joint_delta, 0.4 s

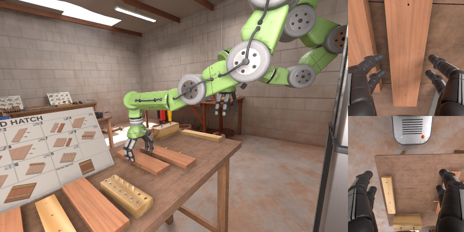R joints -27 -62 91 87 112 157 49, 308 -79 206, 0 0 -100, 0 100 0, 126, tips 18 -74 147, 18 74 147, -18 74 147, -18 -74 147. L joints 7 16 39 31 147 105 49, 588 264 34, 0 0 -100, 1 100 0, 85, tips 18 51 146, 18 -50 146, -18 -50 147, -18 51 147. Torso joints 797. Base. Camera -6 672 364, 65 -73 -21, -75 -65 -6

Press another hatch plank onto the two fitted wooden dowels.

R500500500500500500500500 L501514464496516460518501t500500500i500500500m500500500r500500500 B500500500
